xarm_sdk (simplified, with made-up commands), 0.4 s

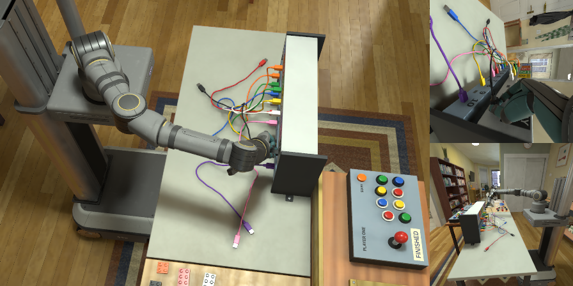R 593 -184 183, 59 6 -80, -9 100 0, 0, tips 21 32 103, 14 52 106, 5 38 53. Base. Camera 491 -824 1262, -6 51 -86, 99 12 0
arm.set_servo_cartesian([592.7, -184.3, 182.9, 179.8, 36.7, -174.9])
arm.set_gripper_position(1)
arm.move_thumb(20.5, 32.1, 102.8)
arm.move_index(13.8, 52.1, 105.7)
arm.move_middle(5.5, 37.6, 52.6)
base.move(0.0, 0.0, 0.0)

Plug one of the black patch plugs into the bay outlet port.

arm.set_servo_cartesian([600.8, -186.2, 182.1, 179.9, 37.1, -175.4])
arm.set_gripper_position(0)
arm.move_thumb(17.5, 61.0, 86.8)
arm.move_index(19.3, 18.6, 86.5)
arm.move_middle(5.5, 37.6, 52.5)
base.move(0.3, 0.0, 0.0)
